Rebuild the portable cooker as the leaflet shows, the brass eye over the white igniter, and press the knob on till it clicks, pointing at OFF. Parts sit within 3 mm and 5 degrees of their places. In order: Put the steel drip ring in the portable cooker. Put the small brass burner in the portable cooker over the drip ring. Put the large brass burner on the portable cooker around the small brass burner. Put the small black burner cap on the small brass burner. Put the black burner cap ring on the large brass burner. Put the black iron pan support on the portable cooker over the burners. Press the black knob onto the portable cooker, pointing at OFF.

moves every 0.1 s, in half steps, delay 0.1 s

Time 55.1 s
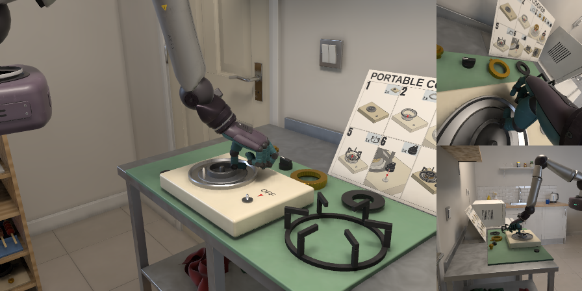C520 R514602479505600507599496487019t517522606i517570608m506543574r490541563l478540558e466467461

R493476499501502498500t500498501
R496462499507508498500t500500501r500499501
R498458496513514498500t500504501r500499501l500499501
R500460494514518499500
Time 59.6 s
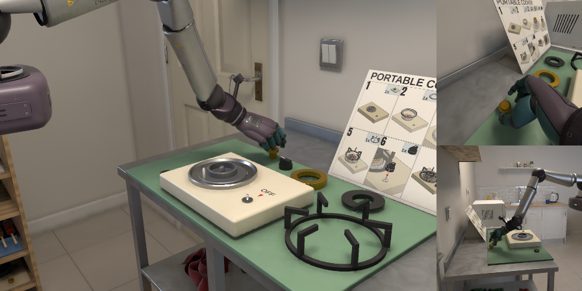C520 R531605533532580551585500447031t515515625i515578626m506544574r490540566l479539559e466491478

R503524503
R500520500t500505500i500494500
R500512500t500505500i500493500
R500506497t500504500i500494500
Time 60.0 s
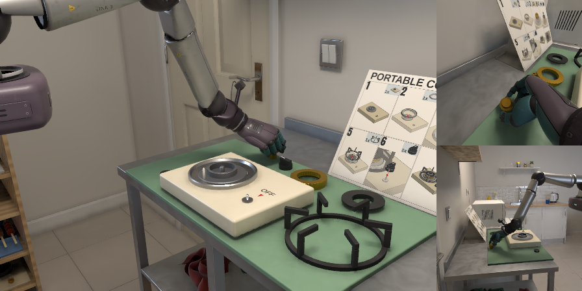C520 R532610534532580551584500447023t515520625i516572626m506544574r490540566l479539559e466496479

Rt500504500i500493500
Rt500501499i500497499
Rt500506499i500493498m500500499r500500499
Rt500512498i501489497m500500497r500500497l500500498
R498498499t501514497i502487496
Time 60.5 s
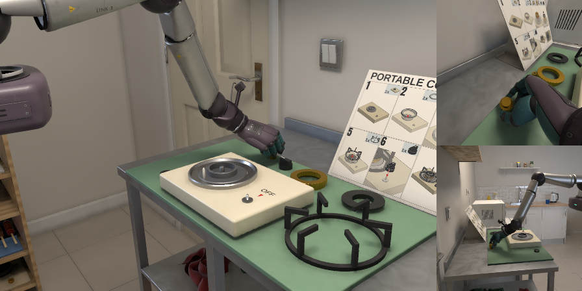C520 R532610534532580551584500447019t515522624i515567625m506544574r490540565l479539559e466497479

Rm500500497r500500497l501500497
Rt501514497i502486497m500500497r500500497
R500496497m500500497l501501498
R497484495m500500497r500500497l500500498
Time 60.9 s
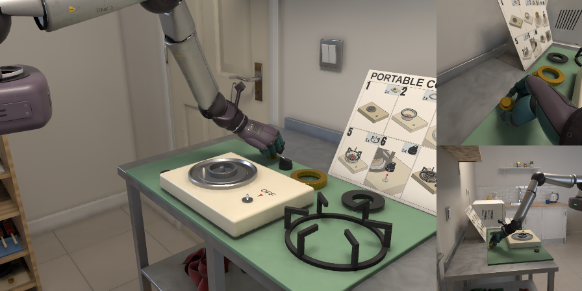C520 R532610534532580551584500447017t515523624i516566626m506544569r490540562l479539556e466497479

R495470490
R484456476500502500500i501486496m500500497r500501497l500500498
R471452457500504500500
R455448435500506500500m500500497r500501498l500501498
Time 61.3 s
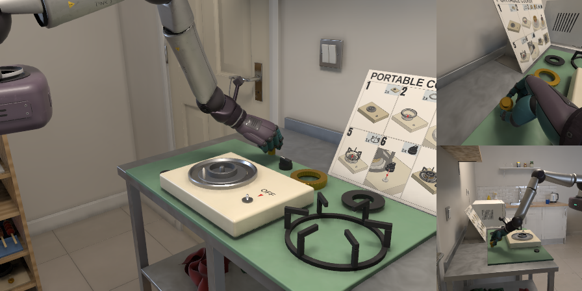C520 R530605532532580550584500446018t515523624i515566626m506544566r490540559l479539553e466492478

R444448421500508500500e501426464
R436450409500508500500
R433454400500508500500m500501498r499501499l500501499
R430458398500508500500
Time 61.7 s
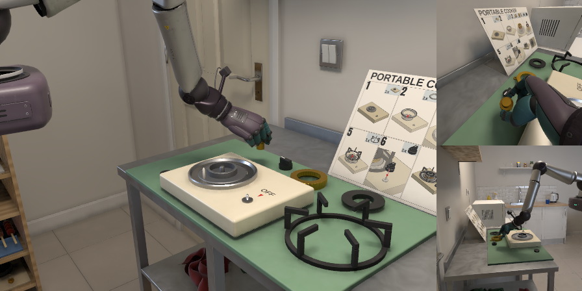C520 R520596518535580549582500442018t515523624i515566626m507544564r490541557l479540552e466479472

R428460396500510500500
R426464395500510500500r500502499l500501499
R428468396500510500500
R431476402500510500500
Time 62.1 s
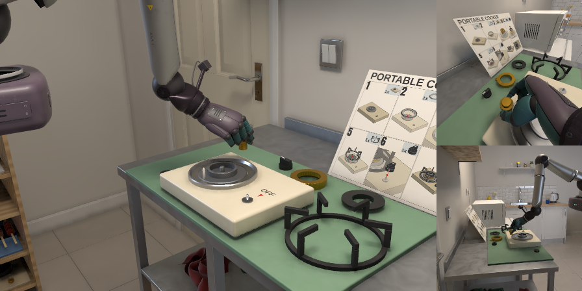C520 R507589499538580547578500438018t515523624i515566626m507545562r490543556l478542551e464467465

R438486410500508500500
R449504427500506500500
R463516445500504500500
R479524469
